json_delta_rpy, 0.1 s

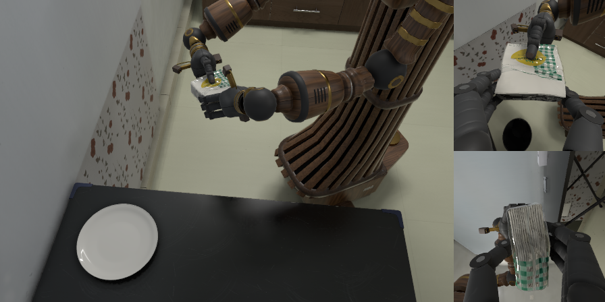R 537 -17 895, 11 99 5, -4 5 -100, 37, tips 0 -28 145, 23 27 146, 0 27 147, -23 27 147. L 530 48 905, 9 -76 -64, -99 -12 0, 96, tips 0 59 144, 23 -54 146, 0 -55 146, -23 -51 146. Camera 808 750 1713, -22 -53 -82, -93 37 1

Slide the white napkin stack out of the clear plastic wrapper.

{"right": {"position": {"x": 0.4, "y": -2.2, "z": -0.2}, "rotation": {"roll": 0.0, "pitch": 0.0, "yaw": 0.4}, "grip": 0.29, "thumb": {"thumb_x": 0.0, "thumb_y": 1.4, "thumb_z": -0.1}, "middle": {"middle_x": 0.0, "middle_y": -1.0, "middle_z": 0.0}}, "left": {"grip": 0.65}}
